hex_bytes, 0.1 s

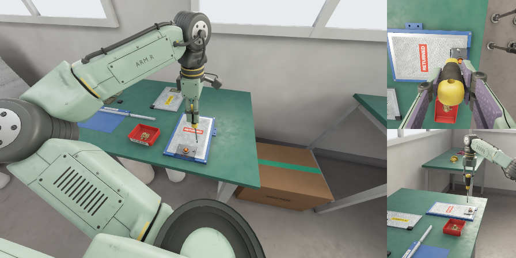R 2 307 362, 3 100 0, -21 0 -98, 31. Base. Head 13 47. Camera 530, 0 73 68, 100 0 0

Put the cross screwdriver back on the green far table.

89E6DF81780E8597DBD1A800800800800800
